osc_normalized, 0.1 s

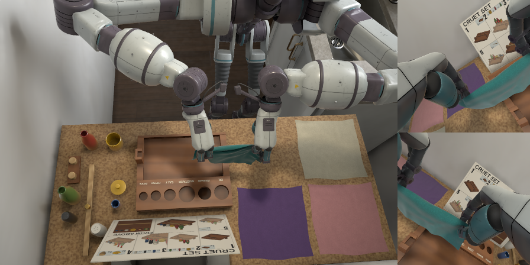R 617 -245 225, 6 3 -100, 99 12 6, 0, tips 23 50 151, 30 74 153, 6 66 154. L 617 -64 227, 6 1 -100, -100 -2 -6, 0, tips 15 -68 145, 29 -55 150, 6 -81 152. Base. Camera 992 -303 1214, -40 4 -91, 3 100 3

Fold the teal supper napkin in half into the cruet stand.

[0.017, -0.089, -0.006, -0.008, -0.007, 0.001, 1.00, 0.000, 0.000, 0.000, 0.000, 0.000, 0.000, 0.000, 0.000, 0.000, 0.012, -0.090, -0.003, 0.000, 0.000, 0.000, 1.00, 0.000, 0.000, 0.000, 0.000, 0.000, 0.000, 0.000, 0.000, 0.000, 0.000, 0.000, 0.000]
